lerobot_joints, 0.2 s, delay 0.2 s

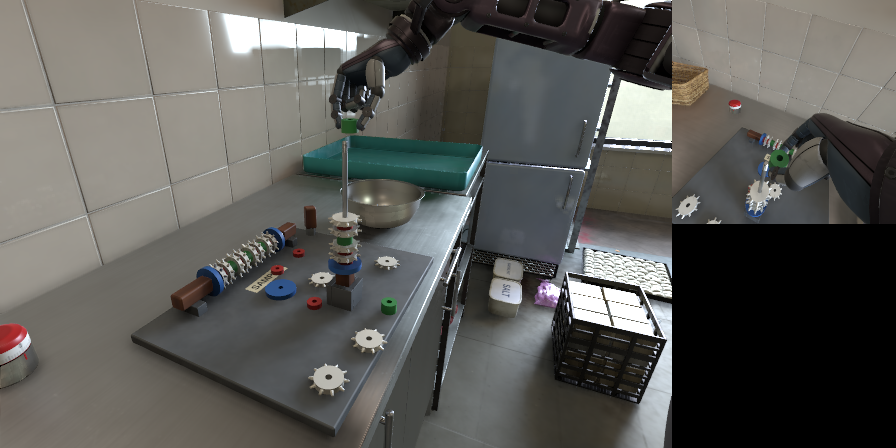R joints 99 71 -84 105 106 -60 28, 491 -215 297, -11 44 -89, 97 25 0, 9, tips 13 25 104, 13 55 105, 6 37 53, -8 36 47, -18 35 43. Torso joints 763. Base. Camera 156 186 372, 62 -68 -40, -74 -67 -1
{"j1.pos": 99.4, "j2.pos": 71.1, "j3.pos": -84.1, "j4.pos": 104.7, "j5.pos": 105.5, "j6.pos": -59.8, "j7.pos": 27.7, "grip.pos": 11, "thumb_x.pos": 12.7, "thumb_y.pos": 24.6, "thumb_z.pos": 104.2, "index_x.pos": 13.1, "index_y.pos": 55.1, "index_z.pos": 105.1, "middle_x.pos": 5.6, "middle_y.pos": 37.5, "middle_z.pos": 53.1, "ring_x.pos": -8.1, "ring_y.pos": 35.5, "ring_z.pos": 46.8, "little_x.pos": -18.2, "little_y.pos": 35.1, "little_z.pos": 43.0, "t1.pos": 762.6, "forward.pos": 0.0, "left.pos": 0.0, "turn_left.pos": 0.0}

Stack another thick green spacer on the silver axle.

{"j1.pos": 99.3, "j2.pos": 70.8, "j3.pos": -84.2, "j4.pos": 106.7, "j5.pos": 104.2, "j6.pos": -59.0, "j7.pos": 30.1, "grip.pos": 0, "thumb_x.pos": 14.2, "thumb_y.pos": 41.0, "thumb_z.pos": 98.4, "index_x.pos": 15.5, "index_y.pos": 38.1, "index_z.pos": 99.3, "middle_x.pos": 5.6, "middle_y.pos": 37.0, "middle_z.pos": 53.7, "ring_x.pos": -8.2, "ring_y.pos": 35.2, "ring_z.pos": 46.8, "little_x.pos": -18.0, "little_y.pos": 35.1, "little_z.pos": 43.1, "t1.pos": 762.6, "forward.pos": 0.0, "left.pos": -0.2, "turn_left.pos": 0.0}
